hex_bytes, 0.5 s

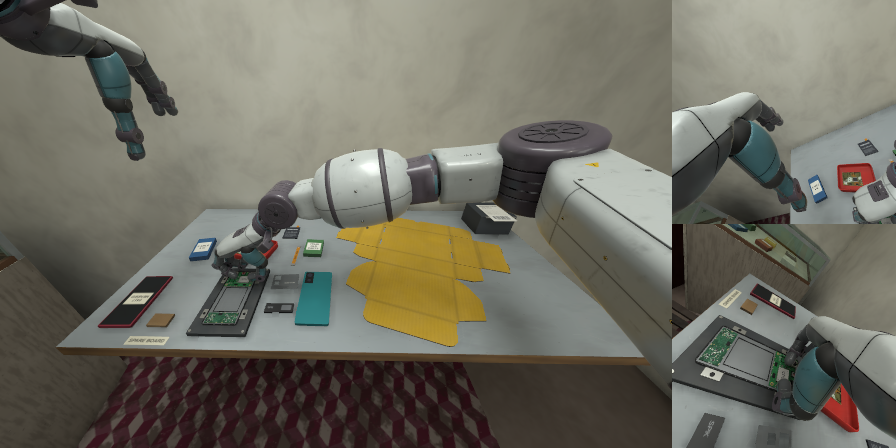R -241 428 425, -5 100 1, -99 -5 15, 14, tips 24 34 133, 26 82 135, 9 54 92. L -322 58 423, -7 94 34, 13 35 -93, 119, tips 22 14 152, 30 -130 154, 6 -130 154. Base. Camera 1248, 0 52 85, 100 0 0

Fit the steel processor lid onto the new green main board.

8F67DF7E9800800800E08800800800800800800800800800800800800800800800000800800800800800800800800800800800800
